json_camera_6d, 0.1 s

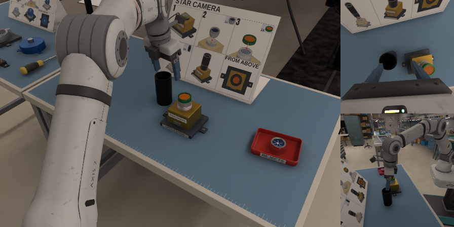R -11 -136 935, 15 68 72, 73 41 -54, 80. Camera 1499, -4 -76 -64
{"arm": {"position": [-0.011, -0.136, 0.935], "rotation": [0.665, -0.609, 0.433, 0.731, 0.411, -0.544], "gripper": 0.080}}

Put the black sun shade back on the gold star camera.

{"arm": {"position": [-0.021, -0.148, 0.949], "rotation": [0.659, -0.537, 0.527, 0.750, 0.410, -0.519], "gripper": 0.080}}
